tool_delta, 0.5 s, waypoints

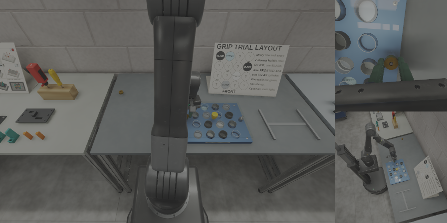R 96 610 505, 0 100 0, -99 0 -16, 29. Base. Head 0 49. Camera 670, 0 75 66, 100 0 0

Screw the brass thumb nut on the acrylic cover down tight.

R501500499500500476510 B500500500 E499500
